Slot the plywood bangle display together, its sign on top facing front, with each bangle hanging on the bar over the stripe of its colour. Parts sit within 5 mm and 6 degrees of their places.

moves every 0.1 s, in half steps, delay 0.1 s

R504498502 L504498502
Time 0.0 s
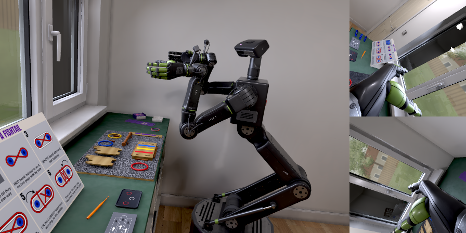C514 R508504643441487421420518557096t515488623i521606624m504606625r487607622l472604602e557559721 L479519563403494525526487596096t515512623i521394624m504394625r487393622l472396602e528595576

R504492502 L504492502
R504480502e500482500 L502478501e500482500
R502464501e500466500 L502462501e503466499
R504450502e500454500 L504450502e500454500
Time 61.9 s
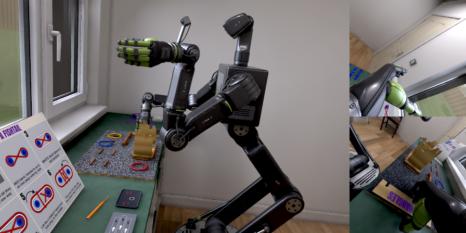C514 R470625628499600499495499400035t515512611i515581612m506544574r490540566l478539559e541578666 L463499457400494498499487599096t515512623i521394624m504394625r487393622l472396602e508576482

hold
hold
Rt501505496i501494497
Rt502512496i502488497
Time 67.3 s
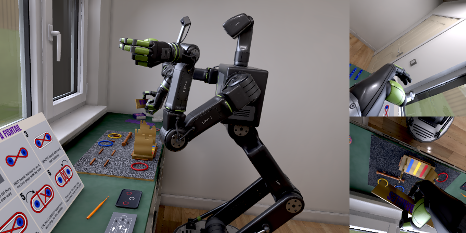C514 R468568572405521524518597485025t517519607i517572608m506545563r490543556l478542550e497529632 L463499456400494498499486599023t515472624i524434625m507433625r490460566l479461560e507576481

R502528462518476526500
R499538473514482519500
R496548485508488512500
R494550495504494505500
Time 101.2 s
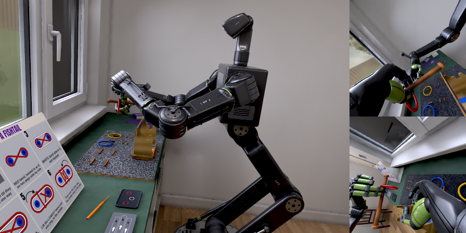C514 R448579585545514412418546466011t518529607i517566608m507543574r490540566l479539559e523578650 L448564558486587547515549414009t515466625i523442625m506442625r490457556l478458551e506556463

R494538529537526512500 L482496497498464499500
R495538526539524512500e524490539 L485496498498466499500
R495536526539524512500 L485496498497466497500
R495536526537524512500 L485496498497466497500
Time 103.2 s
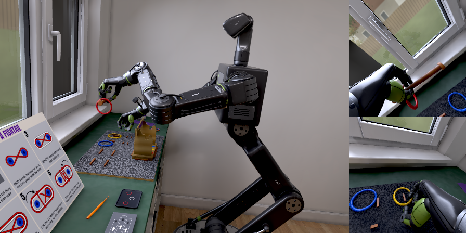C514 R440615608475591466420500559011t518529607i517566608m507543574r490540566l479539559e533581657 L428564556466594501593534488009t515466625i523442625m506442625r490457556l478458551e495551484

L499498498500494500500
hold
hold
hold
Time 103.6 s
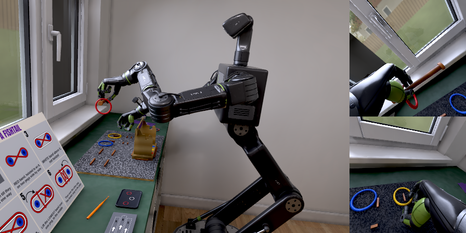C514 R440615608475590466419500559011t518529607i517566608m507543574r490540566l479539559e533581657 L428564556466594500594534491009t515466625i523442625m506442625r490457556l478458551e495551485

hold
R492512488
R481526476
R477534469502502501500
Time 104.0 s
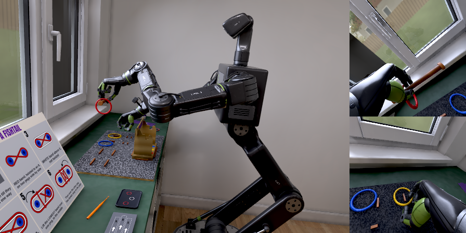C514 R439617607475590465419500559011t518529607i517566608m507543574r490540566l479539559e532583654 L428564556466594500594534491009t515466625i523442625m506442625r490457556l478458551e495551485

R478532473
R486526481
R495520491 L502496499
R499518498
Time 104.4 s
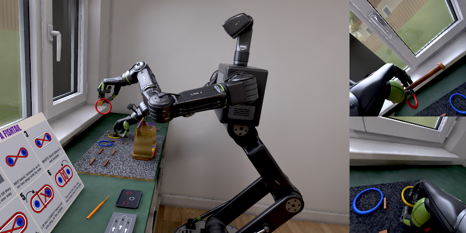C514 R434624602474591467420499560011t518529607i517566608m507543574r490540566l479539559e530585649 L428564556466594500594534491009t515466625i523442625m506442625r490457556l478458551e495551485

R502516499
R502510499
hold
hold
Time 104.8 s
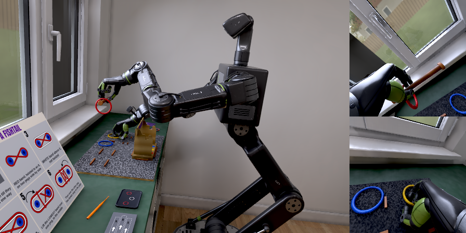C514 R434626602474591467420498560011t518529607i517565608m507543574r490540566l479539559e530586648 L428564556466594500594534491009t515466625i523442625m506442625r490457556l478458551e495551485

Rt500505499i501495500
hold
Ri500495500
Ri499502500
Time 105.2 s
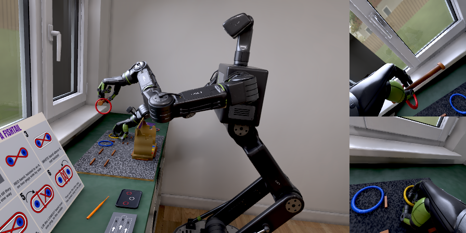C514 R434626602474591467420499560005t518532606i518561608m507543574r490540566l479539559e530586648 L428564556466594500594534491009t515466625i523442625m506442625r490457556l478458551e494551486

hold
Rt499502500
Rt499503501 Lt499488496
L502498499
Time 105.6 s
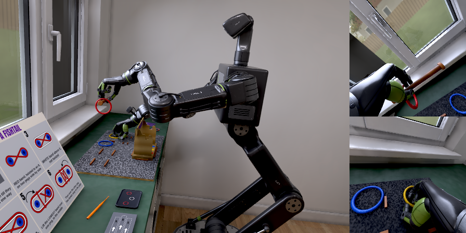C514 R434626602474591467420499560004t518534606i518562607m507543574r490540566l479539559e530586648 L428564556466594500594534491009t515466625i523442625m506442625r490457556l478458551e494551486

Rt500503500
hold
hold
hold
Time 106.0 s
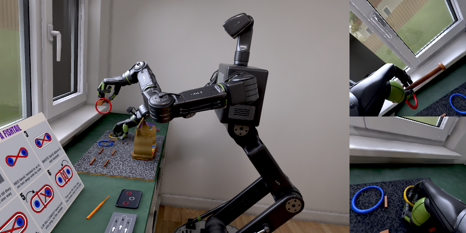C514 R434626602474591467420499560001t518537606i518563607m507543574r490540566l479539559e530586648 L428564556466594500594534491009t514466624i523442625m506442625r490457556l478458551e495551486

Rt499498500i500499500
Rt500500499i501496499m500500497r500500498l500500498
Rr500500497l501500497
Rm500500497
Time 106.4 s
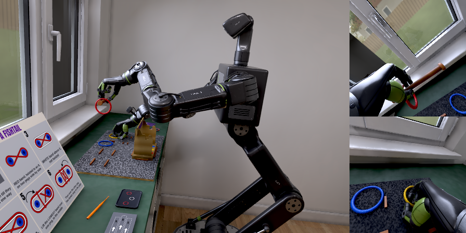C514 R434626602474591467420499560001t518536605i518561607m506544572r490540564l479539558e530586648 L428564556466594500594534491009t514466624i523442625m506442625r490457556l478458551e494551486

R504500499t500502499m500500497r500500497l501501498
R504492499m500500497r500500497l500500498
R504482499m500500497l500500498
R502470499m500500497r500500497l500500498
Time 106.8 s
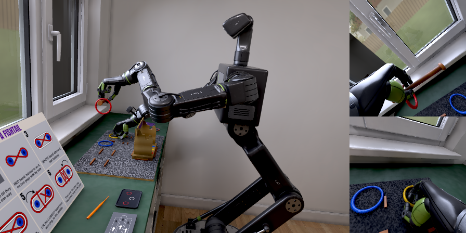C514 R434625602474591467420499560000t518538605i519559607m506544568r490540561l479540555e530585648 L428564556466594500594534491009t514466624i523442625m506442625r490457556l478458551e494551486

R502464499t499500500r499501498
R502458499l500501500e488484510 Lt501489497
R502456499t499501502i500497502m500500508r500500507l500499506
R502470499t500502502
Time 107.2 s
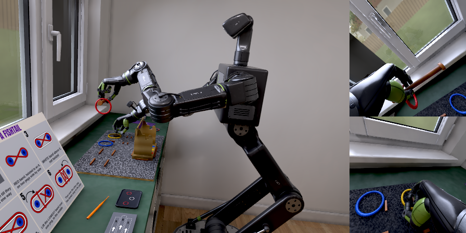C514 R434617602474591467420499560000t518538605i519558607m507543568r490541561l479540555e528583650 L428564556466594500594534491009t515466625i523442625m506442625r490457556l478458551e494551485

Rt500503501i500496501
Rt500503500i500495500
Rt500499499i500499499
Rt500502498i500497498m500500499r500500499l500500499
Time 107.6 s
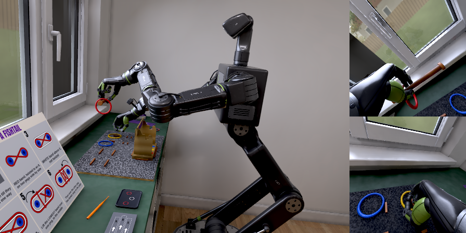C514 R434615602474591467420499560000t518540606i519554607m507544574r490541566l478539559e528582650 L428564556466594500594534491009t515466625i523442625m506442625r490457556l478458551e494551485

Rt501504498i501496498m500500497r500500497l501500497
Rm500500498r500500498l501500498
R511496509t500501500i500500499m500500498
R523494522t500494502i499506500m500500501r500500501l500500501
R527492528t499488501i498511500m500500502r500500502l500500502
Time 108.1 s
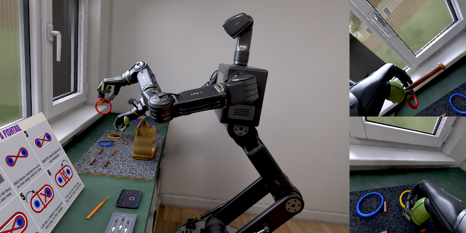C514 R436615604474591467420499560000t518540606i519555607m507544572r490540564l479539558e530582653 L428564556466594500594534491009t515466625i523442625m506442625r490457556l478458551e494551485

R524494524499498498500t500488502i499511501
R515494515t500492501
Rt500497499
R502498499t500499499
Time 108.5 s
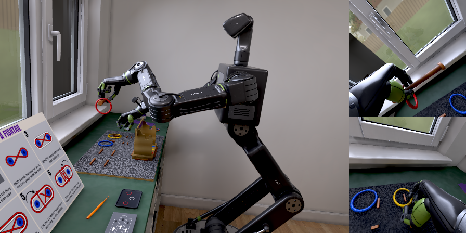C514 R439614608475591466419500559011t517529607i518565608m507544574r490540566l479539559e533582656 L428564556466594500594534491009t515466625i523442625m506442625r490457556l478458551e495551485

hold
hold
R494512487501500502500
R485528475499502502500
R480534468
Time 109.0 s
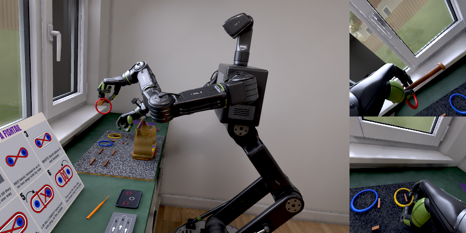C514 R438618605474590466420500560011t517529606i518566608m507544574r490541566l479539559e532583654 L428564556466594500594534491009t515466625i523442625m506442625r490457556l478458551e494551485

R481532470
R488526481501500502500
R495522491
R501518498
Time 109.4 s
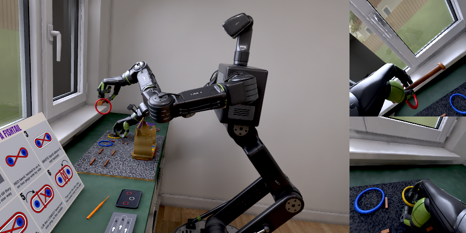C514 R434624601474590466420499560011t517529606i518566608m507544574r490541566l479539559e530586648 L428564556466594500594534491009t515466625i523442625m506442625r490457556l478458551e494551486

R503516497
hold
R502508499
Rr500500501
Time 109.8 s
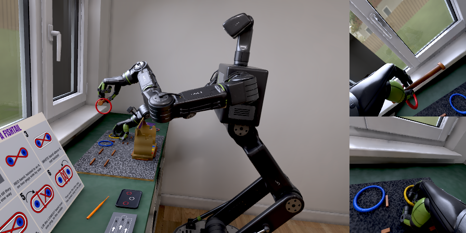C514 R434626601474590466420499560011t518529606i518565608m507544574r490540566l479539559e530586648 L428564556466594500594534491009t515466625i523442625m506442625r490457556l478458551e494551485

Rt500505500i500495500
hold
Ri500495500
Ri500495500
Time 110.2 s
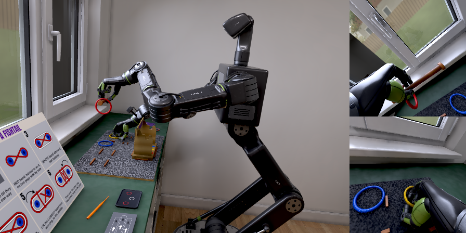C514 R434626601473590466420499560005t518533606i518561608m507544574r490540566l479539559e530586648 L428564556466594500594534491009t515466625i523442625m506442625r490457556l478458551e494551486

Ri500495500
Rt499502500i500495500
Rt499498500i500499500
Rt500501499i501498499m500500499r500500498l500500499
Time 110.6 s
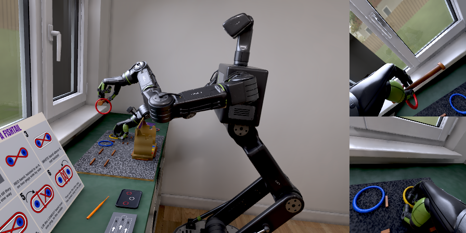C514 R434626601473590466420499560002t518534606i518557608m507544574r490540566l479539559e530586648 L428564556466594500594534491009t515466625i523442625m506442625r490457556l478458551e494551486

Rt500502498i501498498m500500497r500500497l500500497
Rt500504499i500497499l501500497
R504500499i500496499m500500497r500500497
R504492499m500500497r500500497l501501497
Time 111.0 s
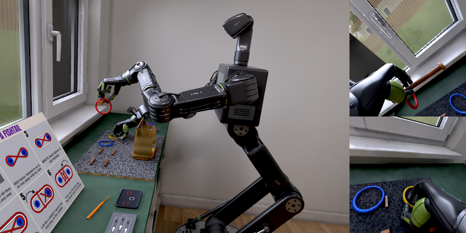C514 R434626601473590466420499560002t518534606i519557607m507544572r490540564l479539557e530586648 L428564556466594500594534491009t515466625i523442625m506442625r490457556l478458551e494551486

R504484499m500500497
R502472499t500504499m500500497r500500497e492488509
R502464499t500502500m500500497r500501498l500501499
R502456499t500501500i500499500r499501499
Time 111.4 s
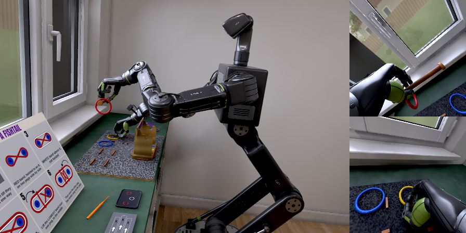C514 R434621601474590466420499560000t518537605i519553607m507544567r491541560l479540554e529585649 L428564556466594500594534491009t515466625i523442625m506442625r490457556l478458551e494551485

R500454500t499502501i500497501m499500507r500500506l500499506
R500470500t499503501i500498501
R502488499t500504501m500500506
Rt500504500
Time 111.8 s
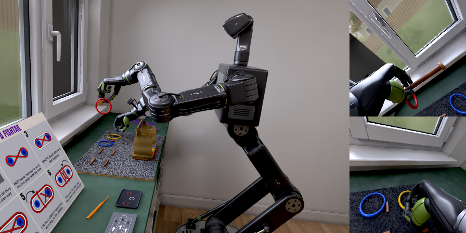C514 R434615601474590466420499560000t517539607i519552608m506543573r491541566l479539559e528583650 L428564556466594500594534491009t515466625i523442625m506442625r490457556l478458551e495551485

Rt500501499i500498499
Rt501501498i501496498m500500498r499500498l500500498
Rt501501498m500500497r499500497
R502498501500498500500i500498499r500500498
R505498509500490500500t500498500i500503500m499500500
R509496518500482500500t500493501i499511500m500500502r500500502l500500501
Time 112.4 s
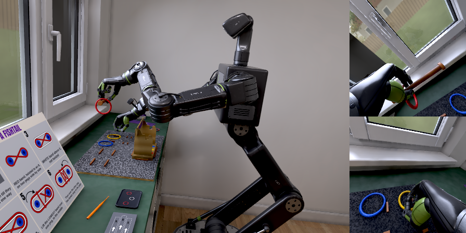C514 R435615601474590466419499559000t518539606i519551608m507543571r490541563l479539558e529582651 L428564556466594500594534491009t515466625i523442625m506442625r490457556l478458551e495551485

R512496526500476500500t499490501i498514500l500500502
R512496528500474500500t499491501m500500502r500500502
R513496530499472498500
R512496526499474498500t500498500
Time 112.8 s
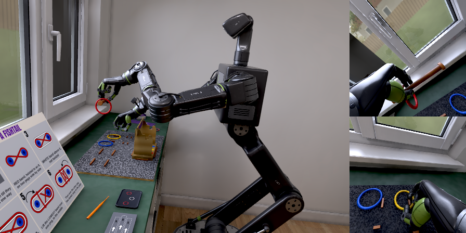C514 R437615607481590462410500543010t517529607i518565608m506543573r490540566l478539560e533578660 L428564556466594500594534491009t515466625i523442625m506442625r490457556l478458551e495551485

R510496520500480500500
R508496512500486500500
hold
hold
